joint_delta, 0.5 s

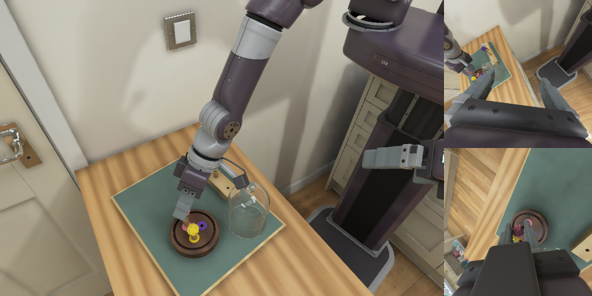R joints 4 53 45 52 3 1 50, 614 -228 107, 48 -3 -88, -73 -56 -38, 27. L joints 2 35 8 116 54 53 -7, 374 53 300, -20 -65 -73, -69 62 -37, 94. Torso joints 927. Camera 778 92 651, -46 -53 -71, -75 67 -1

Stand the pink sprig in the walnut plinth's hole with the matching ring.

R501514532447539507460498 L500501500499500500501500
